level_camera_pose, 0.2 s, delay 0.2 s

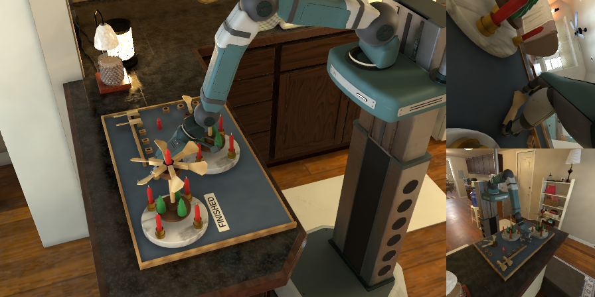R -196 1064 1162, -28 91 29, -78 -4 -62, 54, tips 15 -1 125, 16 93 127, 6 44 68. Base. Camera 2008, -1 65 76, 100 1 0
R451766541472591529422496438054t500500500i500500500m500500500 B500500500

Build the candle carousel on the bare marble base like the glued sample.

R451764541472591529422496438039t500513501i500487501m500501496
